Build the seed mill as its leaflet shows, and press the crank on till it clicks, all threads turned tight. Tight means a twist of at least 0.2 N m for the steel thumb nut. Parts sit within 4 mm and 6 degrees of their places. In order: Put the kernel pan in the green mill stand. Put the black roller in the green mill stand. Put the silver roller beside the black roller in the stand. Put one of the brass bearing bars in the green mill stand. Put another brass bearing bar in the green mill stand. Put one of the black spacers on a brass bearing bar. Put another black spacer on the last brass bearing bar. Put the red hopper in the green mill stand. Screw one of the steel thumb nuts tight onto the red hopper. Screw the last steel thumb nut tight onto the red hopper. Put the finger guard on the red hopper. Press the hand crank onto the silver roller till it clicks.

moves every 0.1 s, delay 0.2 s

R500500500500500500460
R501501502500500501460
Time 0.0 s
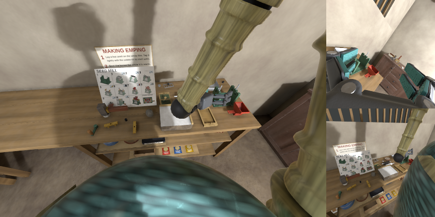C550 R569588349585506553552472419112e550469301

R503502505500500502460
R506503510499501505460
R509505515499501509460
R512508521500501512470
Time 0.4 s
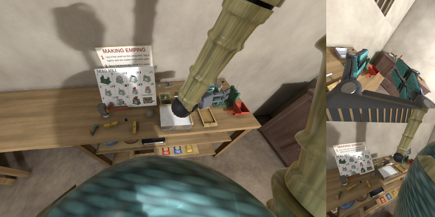C550 R570589351585508552553473419063e552469301

R514510527499501514500
R516511531498501516500
R518511533499502518500
R519511533499503518500
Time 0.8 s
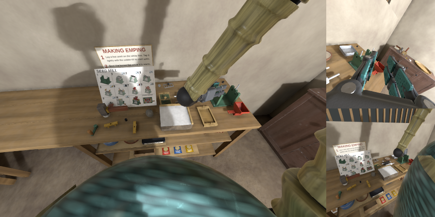C550 R576592361583525550555482418030e567469301

R518512534498503518500
R518512535498503518500
R518512535498503518500
R518511534498504518500
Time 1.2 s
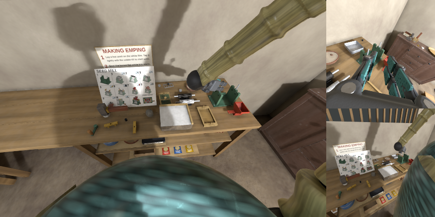C550 R584598376576547545554494416030e589473300

R518511534498505518500
R518511535498505518500
R518512534497505517500
R518511534497506517500
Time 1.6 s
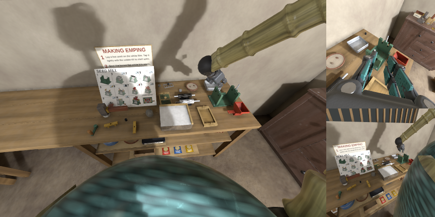C550 R593603391563568537547505412030e608481300

R518511535497506517500
R518511536498506517500
R519512537499506517500
R519512537499507516500
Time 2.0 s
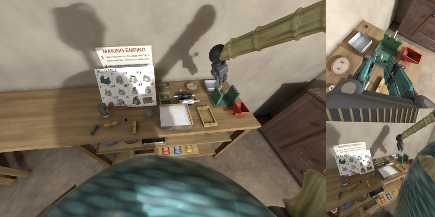C550 R601609406547583528537510408030e623493303

R519512537498507516500
R518512536497507515500
R518514534497507514500
R515519529496506513500
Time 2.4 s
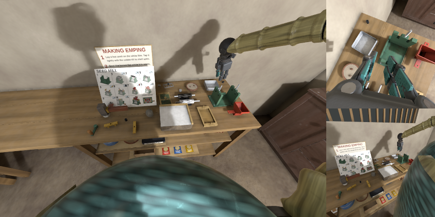C550 R610614422528594520523514404030e632507308

R512525525495506512500
R510532521495505510500
R508538518495504508500
R507540514495503506500
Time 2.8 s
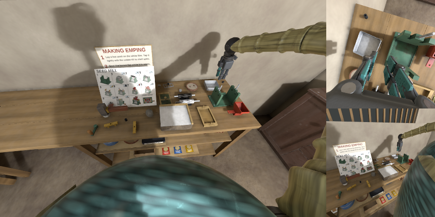C550 R616624434512599511511510401030e635524317

R505538510495502505500
R503532508496502504500
R502524506498502503500
R501515503499501502500
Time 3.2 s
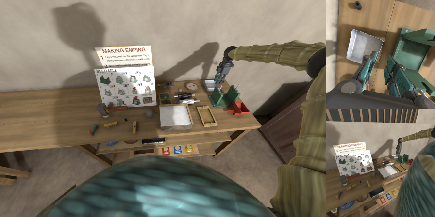C550 R620641440503600502506502400030e632540325

R500508501
R500503501500500500500
hold
hold
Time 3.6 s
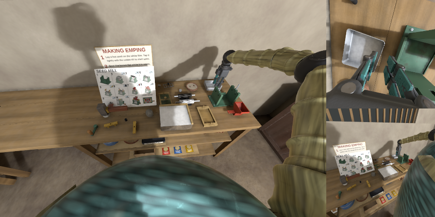C550 R620647441500600500504500400030e631547329

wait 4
R499499500
hold
hold
hold
R498499500500498500500
R498499501500496500500
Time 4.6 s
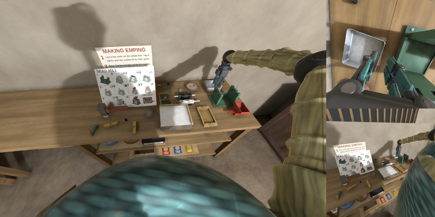C550 R620647441500600500504500400030e630548329

R497500502500493500500
R496500503500489500500
R495499505500486500500
R494499506500485500500
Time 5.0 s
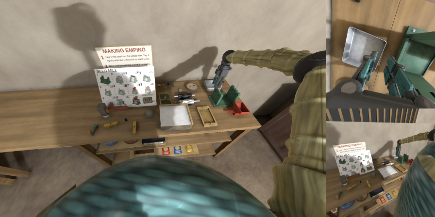C550 R620647442500600500511500401030e630548329

R493500505500484499500
R493500505501483500500
R494499506501482500500
R495499506500482500500
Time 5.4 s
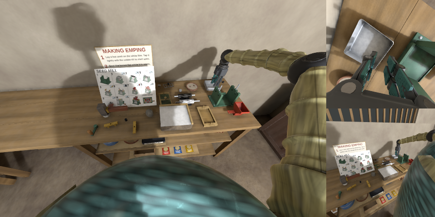C550 R617647444500600500533499405030e628550331

R493500506500483500500
R492500506500483500500
R493499506500482499500
R494499506500483500500
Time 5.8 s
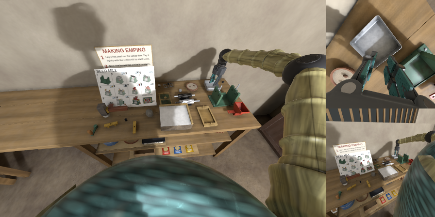C550 R615647447500600500557500418030e626553333

R494500506501483500500
R494500506501483500500
R493499506500482500500
R493499506500482500500
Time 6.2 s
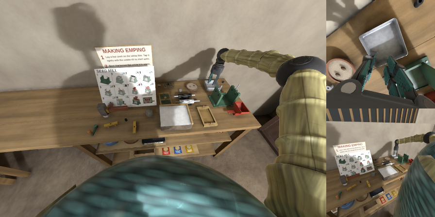C550 R612647449500600500576500436030e624555335

R493500506500483500500
R494500505500483500500
R494500506501482500500
R494499506501483499500
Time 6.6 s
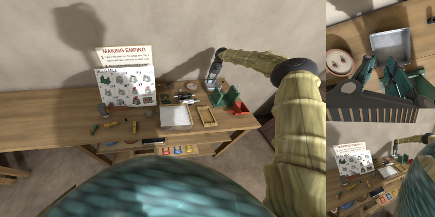C550 R609647452500600500591500458030e621558337

R493500505500484499500
R493500505500485500500
R496500504500488500500
R498499503500491500500
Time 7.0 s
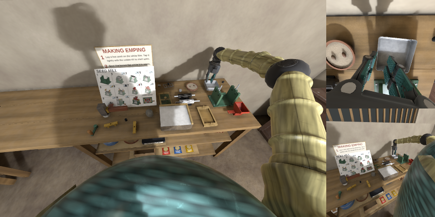C550 R607647455500600500599500483030e618560339

R497499502500494500500
R498499501501496500500
hold
R500499500500500500500
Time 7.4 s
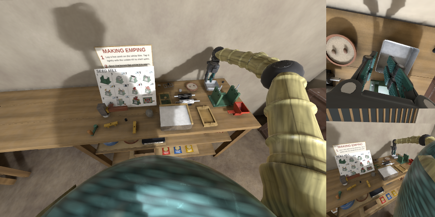C550 R605647456500600500600500498030e616561340

hold
hold
R499503500
R499507500
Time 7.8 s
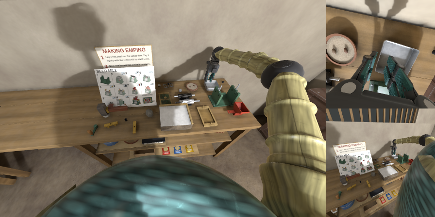C550 R605647456500600500600500500030e616561340

R499512500
R499515500
R499517500
R499518500
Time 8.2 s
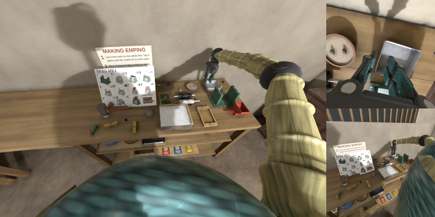C550 R605650456500600500600500499030e616563340

R499516500
R499513500
R500508500
R500504500
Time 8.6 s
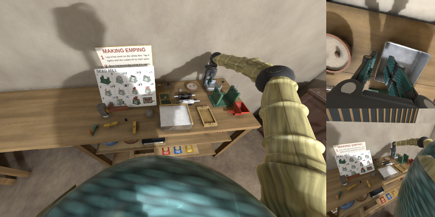C550 R605657456500600500600500500030e615567341

hold
hold
hold
R500500500500500500470
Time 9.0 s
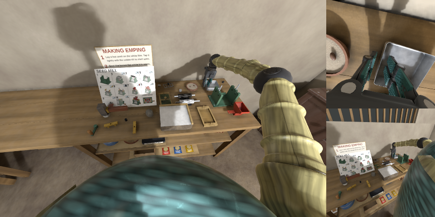C550 R605660456500600500600500500030e614569341

hold
hold
hold
hold
hold
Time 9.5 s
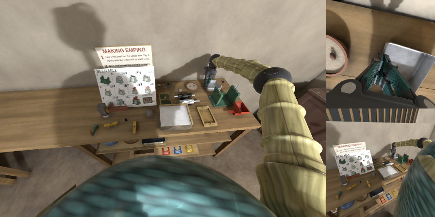C550 R605660457500600500600500500002e614569341

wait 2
R499495499
R499490499
R500483500
R500477499
R499468499
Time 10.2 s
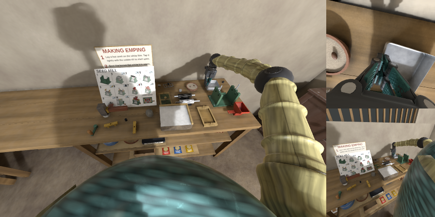C550 R605658456500600500600500500003e615568341

R499460498500499499500
R500454497
R501451496500498500500
R502450495e504470493
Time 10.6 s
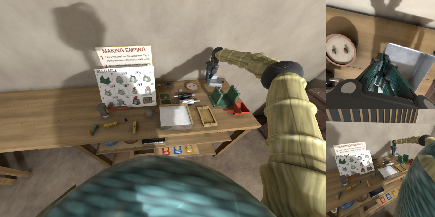C550 R605645456500600500600500500003e617560339

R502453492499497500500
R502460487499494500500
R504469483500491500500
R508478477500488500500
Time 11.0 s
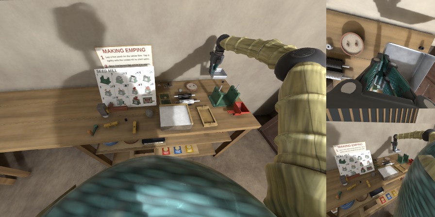C550 R605625454500600500600500503003e619548336

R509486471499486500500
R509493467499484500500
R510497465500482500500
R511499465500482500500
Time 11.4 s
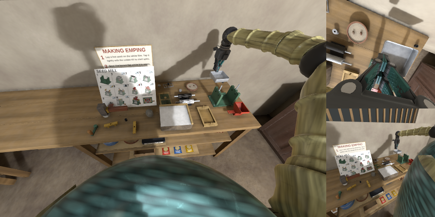C550 R608614444500600500598499520000e630539327

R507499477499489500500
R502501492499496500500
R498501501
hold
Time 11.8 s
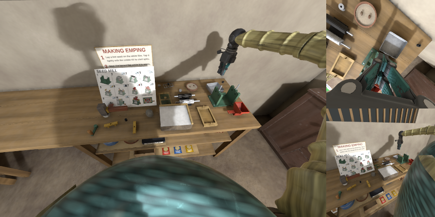C550 R612614431501600501591499542000e642536316

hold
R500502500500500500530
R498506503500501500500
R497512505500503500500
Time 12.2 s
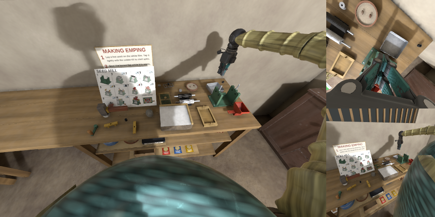C550 R612614431501600500591499542000e642536316

R497519507500504500500
R497527510500505500500
R497532513500506500500
R496536515500507500500
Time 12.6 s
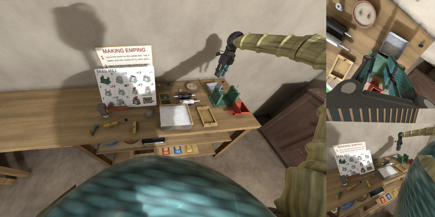C550 R612619433501600500592499539030e640539319

R495538515500508500500
R496535513501507500500
R496530512501506500500
R497522509501505500500
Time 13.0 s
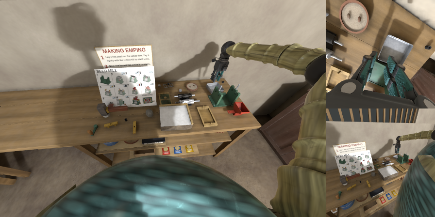C550 R610634439500600499596500529030e635547326

R497515507501503500500
R499508504500502500500
R500505501
hold
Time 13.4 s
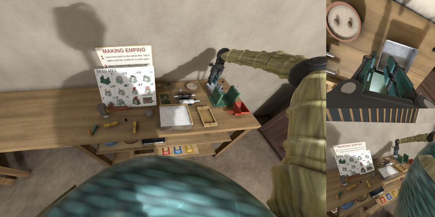C550 R609645443500600500597500522030e631554330

hold
hold
R499499500
hold
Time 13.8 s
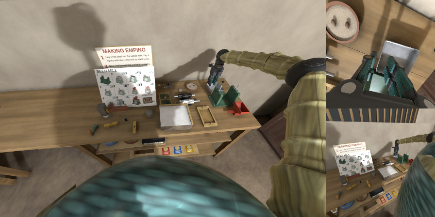C550 R609646444500600500598500521030e630555331

R500502500
R500505500
R500508500
R501511500
R501515500
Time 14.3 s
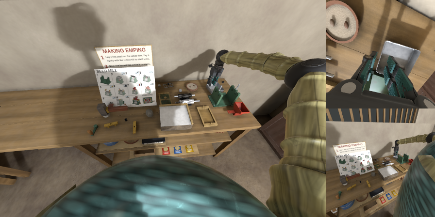C550 R609648444500600500598500521030e630555331

R501518501
R500518501501500500500
R500515500
R500512499
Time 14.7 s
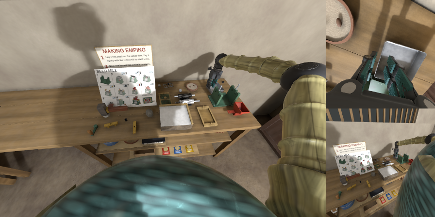C550 R610655444500600500598500521030e629559332

R500509500
R499506500
R499504500
hold
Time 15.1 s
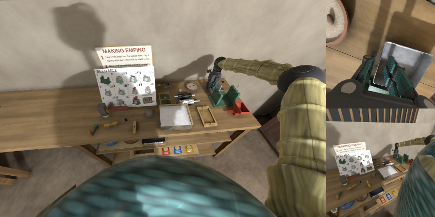C550 R610660444500600500598500521030e629562332

hold
hold
R500499499500500500470
hold
hold
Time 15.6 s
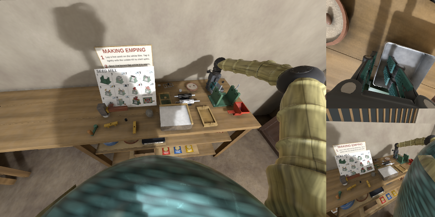C550 R610661444500600500598500521030e629563332

hold
hold
R499500500
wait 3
R499496500
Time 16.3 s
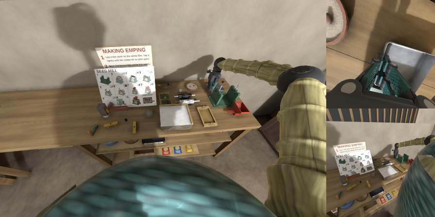C550 R610661444500600500598500521002e629563332

R499492500
R500484500
R500477500
R500468500
R499462499
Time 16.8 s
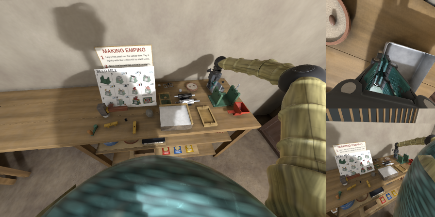C550 R610658444500600500598500521003e630561332

R499455500
R499452499
R500451498
R501453496
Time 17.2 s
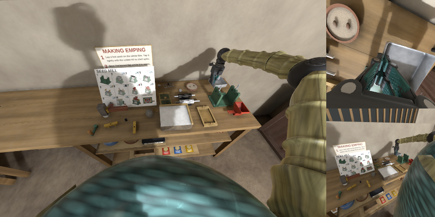C550 R610642444500600501598500521003e631553330

R502460492499497499500
R503468486499493499500
R505477480500489500500
R508484475500487500500
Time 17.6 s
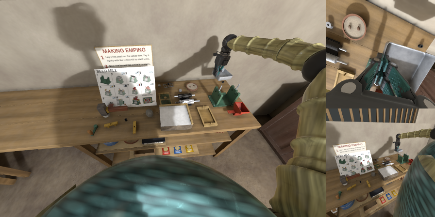C550 R610622442500600500597500523003e633543326

R509491470500485500500
R509496467500483500500
R509498464499482500500
R510498463499482500500
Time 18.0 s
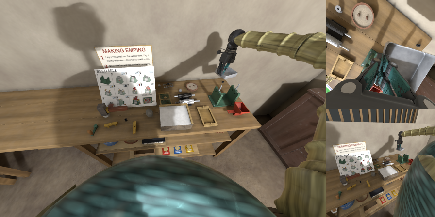C550 R613615432500600501591499541003e642537316

R510499463499482500500
R510500464500482500500
R510500464500482500500
R510500463499482499500
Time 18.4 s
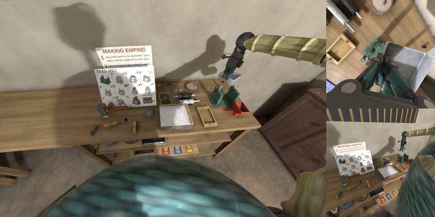C550 R618614416500600501577499564003e654536303

R510499463499481499500
R510499463499481500500
R510499464499482500500
R510500464499483500500
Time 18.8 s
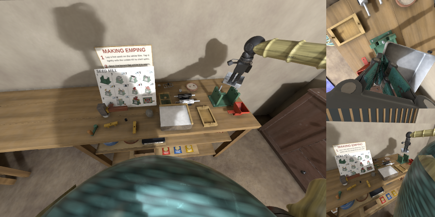C550 R622615400501600501556499583003e664537289

R509501465500483500500
R509502466500483500500
R509507468499484499500
R508514471499485499500
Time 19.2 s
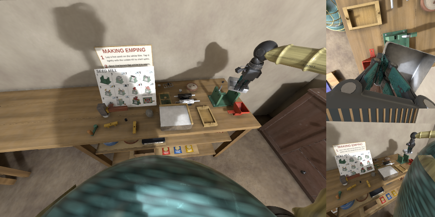C550 R627615384500600501532499595003e673540274

R507522473500486500500
R507528474500487500500
R507530476500489500500
R505528480500491500500
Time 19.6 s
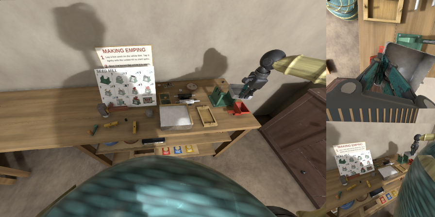C550 R631621371500600501509499600003e679546263

R504523485500492500500
R502517488500494500500
R501510493500497500500
R501505496500498500500
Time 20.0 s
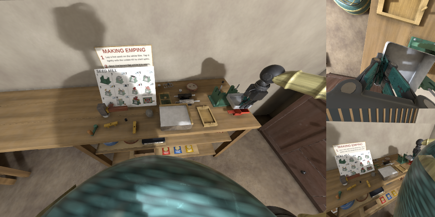C550 R633633362500600500494500600003e682552255

hold
R499500499
hold
hold
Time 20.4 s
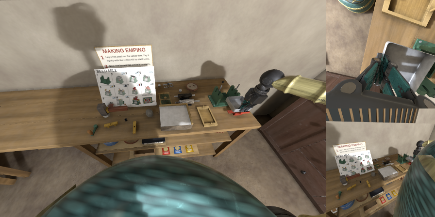C550 R634637360500600500490500600003e683554253

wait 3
R498499503
R498499505
R497499507500500499500
R497499508
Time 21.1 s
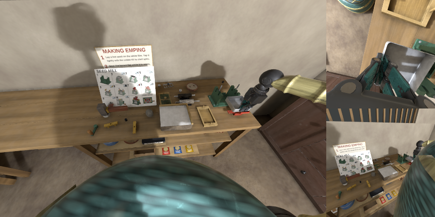C550 R634637361500600500490500600003e683553254

R497498509499500500500
R497498510
R497499510
R498500509
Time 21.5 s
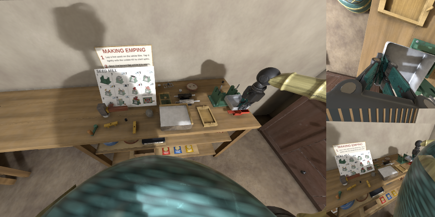C550 R633636365500600499490501599003e681552258

R498499507
R498499505
R499499504
hold
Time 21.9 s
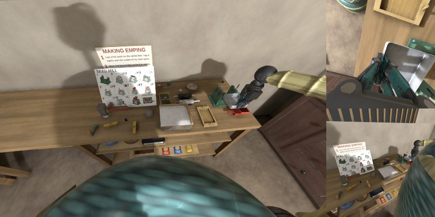C550 R632637368500600499490501599003e680550263

hold
hold
R499499504
R498499508
R498500514
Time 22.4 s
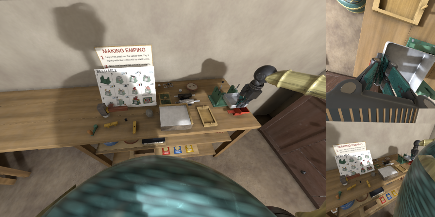C550 R632637369500600499490501599003e680550263

R497500520e493499519
R497500526e491500524
R496501530
R496500532
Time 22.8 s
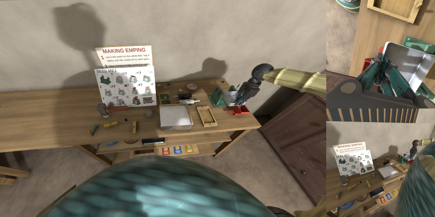C550 R632637375500600499490501599003e677549269

R496501531
R496502527
R497505521
R498507514
